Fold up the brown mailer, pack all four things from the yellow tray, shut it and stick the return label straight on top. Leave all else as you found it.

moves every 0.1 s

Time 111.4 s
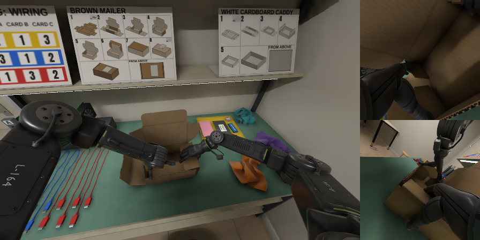C540 R516647336478597497404478484071t513507607i517595601m503585605r489589601l476590584e597590292 L463642323470592476532487406080t514530590i520392591m503391591r489390589l475396572e429547298 E492540

hold
hold
Lt499496503
R507508500500501499500i500488504m500496500r500497501
R504504500500501502500t500499500i500497501m500499500r500499500 Lt499496503
R502499500499502504500i500501500m500501500r500501500l500501500 Li478509501
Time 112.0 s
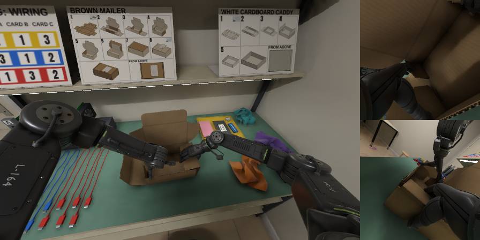C540 R516647335478597497404477485068t513509607i517595601m503585605r489590601l476590584e598590292 L463642323470592476533487406080t513530590i520392591m503391591r489390589l475396572e429547298 E492540

R499494500499502506500t500498500i500501499m500501500r500501500l500502499 Lm521502499
R496489500499503508500t500498500i500501499m500501500r500501500l500502498
R494485500499503510500t500498500m500501500r500501500l500503498
R493484499498502512500t500498500l499502499
R495483499498501513500i500499501m500501501r500501501l499501499
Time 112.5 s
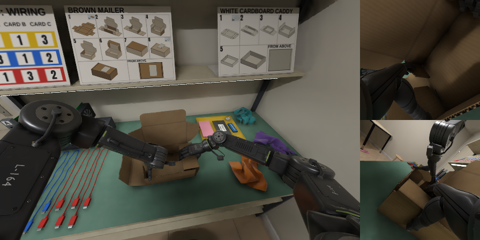C541 R514644335468595496406467488076t513504607i518597600m503587604r489592600l476593583e598592289 L462642322470592477533487406080t511530590i520392591m503390592r489390589l475396572e428547297 E492540

R497483499498501515500i500497502l500497502
R499483499498501516500t500505501i500496503l500495503 Lt503497503
R500483499498501517500t500508501i500496502m500499500l500496503
R500483499498500518500t500511502r500499500 Lt505497503
R499485499498500516500t501514502i500497501r500498500e498509494 Lt507497502
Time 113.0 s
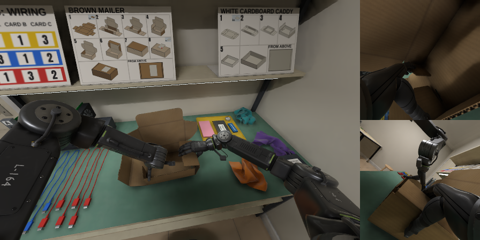C541 R513637335448585494415447490081t512496605i518594602m503588605r489594601l476589585e599596285 L462642322470592476533487406080t508530591i521391591m503391593r489390589l475396572e428547297 E492540

R498489499499500511500t501517503i500497502m500498500 Lt508497502m521502497
R498494499t501521503 Lt510497502
R498497499500500503500t501524503i500496502 Lt510497502
Rt501527503 Lt511497502
Rt501530503 Lt511497503
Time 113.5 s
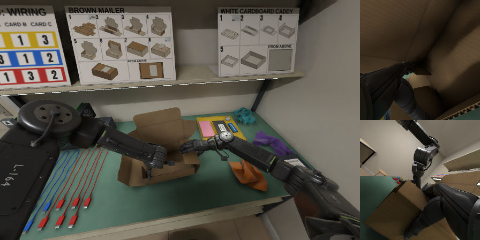C541 R513633335438578493422438491081t512493604i518594602m503588605r489593601l476588586e599597284 L462642322470592476532487406080t509531589i521391591m502392592r489390589l475396572e428547297 E492540

Rt502532503i500495502m500497500 Lt512496503
Rt502534502i500495502 Li478510501
Rt502524503i500492503l500499501 Lt512496503m522500497
R498500498t501523503i500485505m500493501r501497501l501495503
R500502498t502537501i500478506m500489501r501495501 Lt512495504i478510502
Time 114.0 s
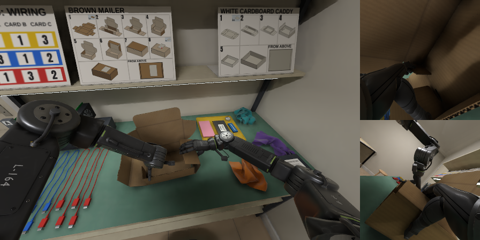C541 R513634335438578493422438491081t512494604i518593603m503588605r489593601l476588586e599597284 L462642322470592476532486406080t511531589i521391590m502392592r489390589l475396572e427547297 E492540

R502503498t503549497i499474505m500487501r500495502
R503504499t503550496i499480503r500491502
R503505499t503533493i500486501m500492500l500498501 Li478511503m521500497
R502505499t500492498i501504498m500490499r500496500l500493503
R501504498t501482497i501503497m500495499r500487499l499490503 Lt507495503
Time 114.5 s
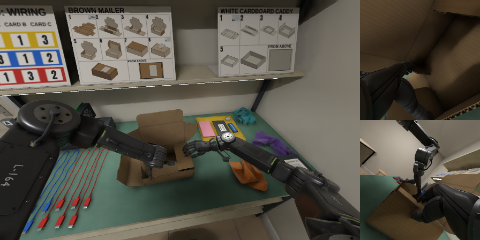C541 R515635335438578494423437491032t512526606i517566608m503574606r490582603l477582589e599598283 L462642322470592476533486407080t515531590i520390590m502391592r489390589l475396572e427547297 E492540

Rt500480497l499493502 Li479512503
Rt501485498 Lt504495503
Rt500492499l500498500 Lt503494504i479513503
Lt502494504
Rt501500500 Lt501494504
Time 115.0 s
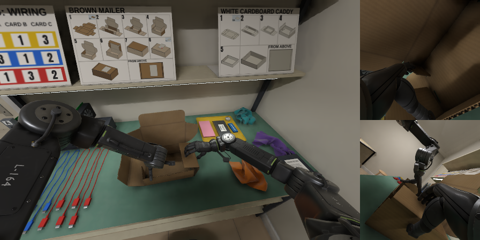C541 R516636335437578493423437491056t512501603i518570605m503569605r490570602l477572592e599598283 L462642322470592476533486407080t516531589i519390590m503391592r489390589l475396572e428547297 E492540

Rt501503500 Lt501494504
Rt500504500 Lt501494504
Rt500505500 Lt501494505
Rt500505501 Lt500494505i480514504
Rt500506500
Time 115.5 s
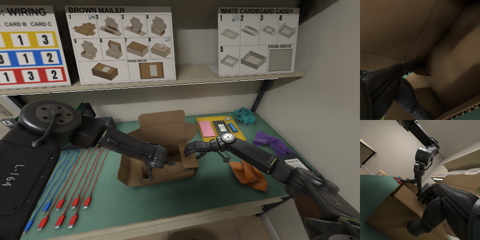C541 R516636335437578493423437491052t513505603i518570605m503569605r490570602l477572592e599598283 L462642322470592476533487407080t514531589i519391590m503391592r489390589l475396572e428547297 E492540

Rt500507500
R499499499t500507500 Lt500495504
Rt500506500
hold
Lt500495504i480515504
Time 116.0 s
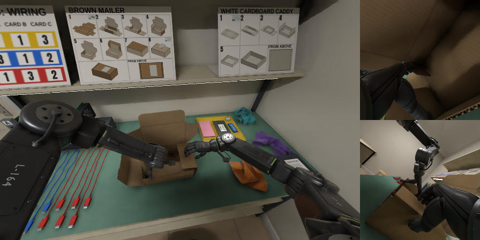C541 R516636335437578493423437491048t513509604i518570605m503569605r490570602l477572592e599598283 L462642322470592476533487407080t514531590i519391590m503391592r489390589l475396572e428547297 E492540

Rt500504500
R499500499t500504501
R498503498500500501500 Lt500495503
R497506498500500502500 Lt499494503
R496509498t500502500 Lt499494504
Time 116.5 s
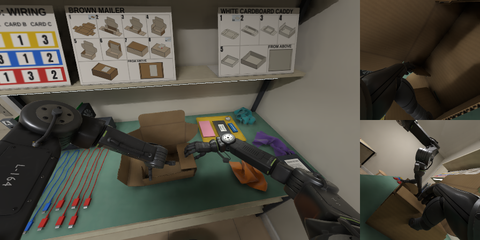C541 R516637335437577493423437491045t513512604i518570605m503569605r490570602l477572592e599599282 L462642322470592476533487407080t513530590i519391591m503391592r489390589l475396572e428547297 E492540

R496510498500500503500t500501500 Lm521500496
R496510499499500503500t500499500
R496509499 Lt500495504
R497506499500500502500t500499500
Rt500499500 Li480515505m521499496
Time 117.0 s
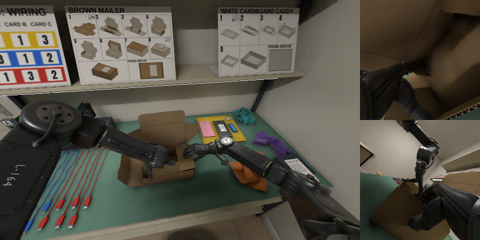C541 R514640335434575492426433491047t512511604i518570605m503570605r490570602l477572592e596602282 L462642322470592476534487407080t512530590i519391591m503392592r489390589l475396572e428547297 E492540

hold
Li480516505m521498496
Rt500499500m501500500
R499500499
R497503499500500495500t501499500
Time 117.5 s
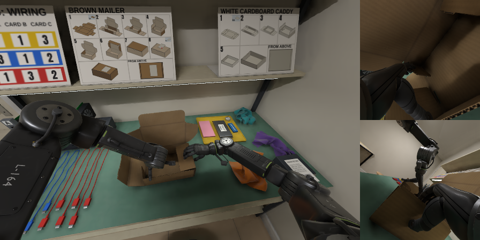C541 R514641335433574493426433491048t512509604i518570605m504570605r490570602l477572592e596602282 L462642322470592476533487407080t512530590i519391591m503391592r489390589l475396572e428547297 E492540

R495506498501500488500
R494508498502500482500 L499502498
R493508498503499480500e503482514 Lm521498496
R494508498503500479500m499499500
R494508499503500479500
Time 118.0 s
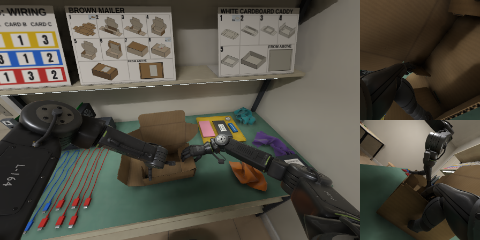C541 R513645334454589495412454489050t513508604i518570605m504570605r490570602l477572592e597597286 L462642322470592476533487407080t512530590i519391591m503391592r489390589l475396572e428547297 E492540

R495508499503500479500t500502501m499499501 Li480517505
R495508499502500480500
R496506499502500484500
hold
Lt500496505
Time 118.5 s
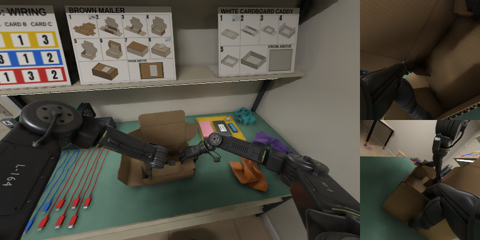C541 R512648334475597497404475488048t513509605i518570605m503570606r490570602l477572592e596591291 L462642322470592476533487407080t513530590i519391591m503391592r489390589l475396572e428547297 E492540

Rt499501499
Rt499500499m501499499
Lt500496503
R500500499t500503500i500496500r500496500l500495500 Lt501496502
R502500499500500499500t500505500i500495500r500495500l500494500
R503501499i500498500r500495500l500494500
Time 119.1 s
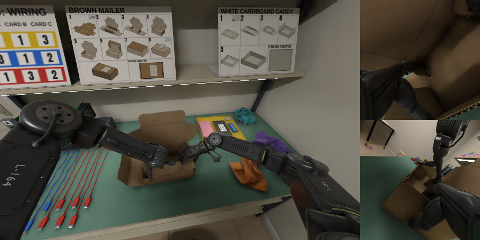C541 R512648334476597498404476488047t512510604i518569605m504570605r490569602l477569592e596591291 L462642322470592476534487407080t512530591i519391591m503391592r489390589l475396572e428547297 E492540

R504501500500499499500i500499500r500499500l500498500 Li480518505
R504501500500499499500t501508499i500496500m500498500r500499500 Lt501496503
R504501500500499499500t501512499i500494500m500497500r500498500 Lm521498495
R504501499500499499500
R504501499500499499500t501510498i500491499m500494499l500497500
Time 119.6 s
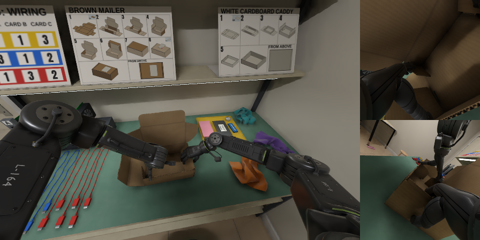C541 R514649334478597497403477487034t513520604i518565605m504567605r490566602l477566592e596591291 L462642322470592476533487407080t512530590i519391591m503391592r489390589l475396572e428547297 E492540

R504501499500499499500t501509498i499490499m500494500r500498500l500495500
R504501499501499499500t500508498m500494499l500494500
R504501499501499499500t500508498i499491498m500495499r500498500
R504501499500499499500i500490498m500495499r500498500l500499500
R504501500500499499500m500495499l500499500 Lm522497495
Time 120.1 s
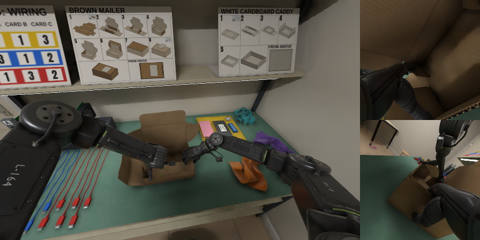C541 R516649334479598497403479486025t513524603i517562605m504563605r490564602l477561592e597590291 L463642322470592477533487407080t513530590i520392591m503391592r489390589l475396572e428547297 E492540

Rr500498500
Lt501497503
R502500500r500498499 Li480516504
Ri500491498l501499500
Rl500499500 Lt502497502
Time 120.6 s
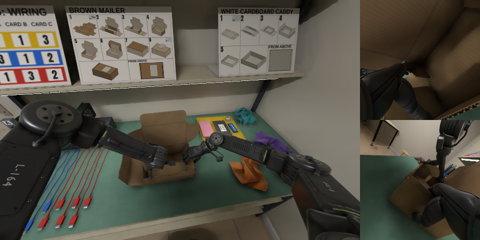C541 R516649334479598497403479485024t513525603i518561605m504562605r490562602l477560592e597590291 L463642322470592477533487406080t513530591i520392591m503390592r489390589l475396572e429547297 E492540

Rr500499500
Rt499505499
Li480515504
R501502499 Lt501497502
R502505499
R502508499500501500500 Lm521498495
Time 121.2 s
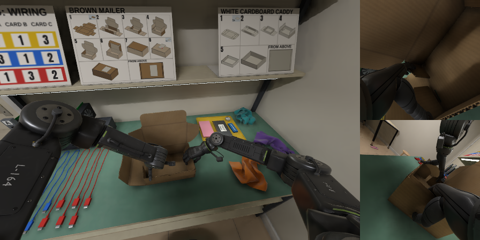C541 R517650334479598497403479485023t513526603i518561605m504561605r490562602l477560592e597591291 L463642322470592477533487406080t513530590i520392591m503390592r489390589l475396572e428547297 E492540

R503510498 Li480514504
R503511498r500499500l500499500
R503512498500501499500 Lm521499495
R503510498t501503500r500499500
Rt501504500i500492499m500496500r500499500
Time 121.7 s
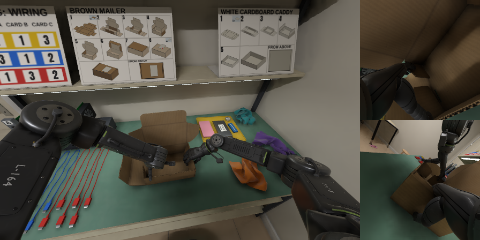C540 R517652334479598498403479486020t512527603i518559604m504560604r490561602l476560592e597592291 L463642323470592477533487406080t513530590i520392591m503391592r489390589l475396572e429547298 E492540

Rt502506498i500493499
Rt502507498r500499500 Lt500497502i480514503
Rt502507498r500499500
Li480513503
Rt502513496i499490498m500495499r500498500l501499500 Lm521498496
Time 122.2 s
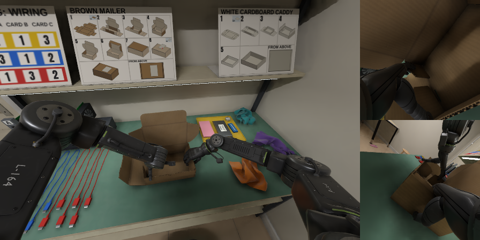C540 R517652334480598498403480486019t512527603i518558605m504559605r490560602l476560592e597591291 L463642323470592477533487406080t513530590i520392591m503391591r489390589l475396572e429548298 E492540

Rt504525489i499483495m500491498r500496499l501498500
Rt505532483i499479493m500489497r500495499
Rr500495499l500498500 Li479513504
Rt506533482i499480493m500490497l500498500
Rr500497500 Lt500497503m522499497
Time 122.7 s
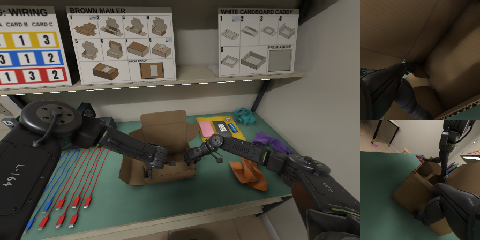C540 R518652335482598498403482485010t512530602i517552604m503553604r490555601l476558592e597591291 L463642323470592477533487406080t513530590i520392592m503390592r489390589l475396572e429548298 E492540

Rr500497500l501498500 Li479513503
Rt506532481i500483492r500497500l501498500
Rr500497499
R501505498 Li479512502m521500496
R501503498r500497499l500498500
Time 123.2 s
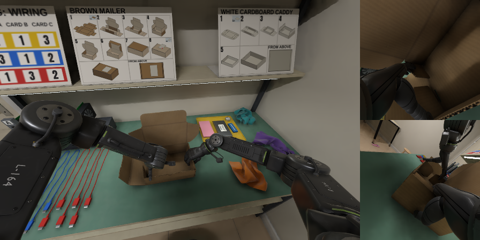C540 R518652335482598498403482485008t512530602i518550604m503552604r490553601l477557592e597591292 L463642323470592477533487406080t513530591i520392592m503390592r489390589l475396572e429547298 E492540

R501500498 Lt500498502
R501499498 Lm521500496
hold
Lt501498501
Li479512502
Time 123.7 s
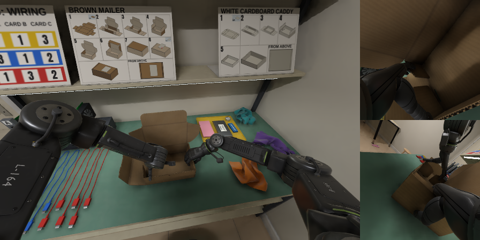C541 R518652334482598498403482485008t512531603i518551604m503552604r489552601l476556592e597591290 L463642322470592477533487406080t512530591i520392591m503390591r489390589l475396572e428547297 E492540

R500499499 Lt502498501
Rl501498500 Lm521501497
Lm521501498
Li479511503
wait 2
Lm521502498
hold
Rt505531482i499484493
Rt504525488i499488495m500496498l500499500 Lm521503498
Rt503520491i500491496m500498498r500499500 Lt501498501
Rt502516493i500493497m500499499
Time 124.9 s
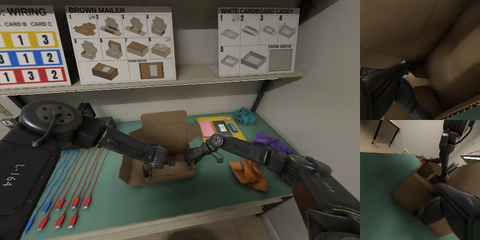C541 R518652334482598498403482485009t512530603i517551604m503552604r489552601l477556592e597591290 L463642322469592477533487406080t513530590i520392591m503390592r489390589l475396572e428547297 E492540

Rt502514495i500494498m500499499 Li479511502m521502499
R500502499t502512496i500495498m500499500 Lt501498502
R500505499t501511497m501500500r500499500l499500500
R500509499t501510497i500496499
R500512499e496504500 Lm521503499
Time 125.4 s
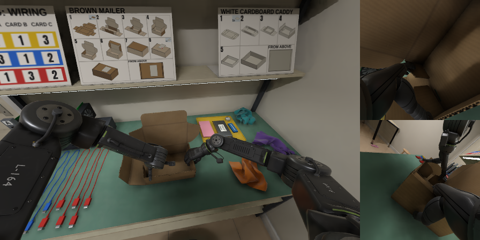C541 R517652334481598498403481486012t512528603i517552604m504553604r489553602l476556592e597591291 L462642323469592477533487406080t513530590i520392591m503389592r489390589l475396572e428547297 E492540

R501515499t501510497i500497499l501500500
R501518499t502509497m499500500l501499500 Lm520504499
R501519499 Lt501499502
Li479511502m520505499
hold
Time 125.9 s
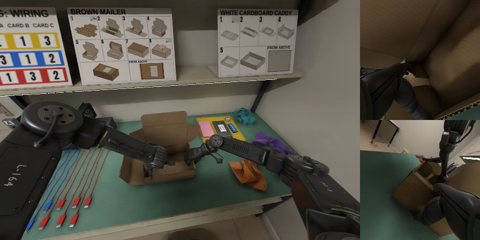C540 R517653335481598499403481486011t513528603i518550604m503553604r489552602l477556592e597591292 L463642323470592477533487406080t513530591i520392591m503390592r489390589l475396572e429548298 E492540

Lt501499501
Ri500499500 Lt500499500i479510501
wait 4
Rt501506499
Rt500501500i500499500
Rt500499500i500501500m500501500r500501500l500501500 Li479509501
Rt500499500i500502500m500502500r500502500l500502500 Lm520502498
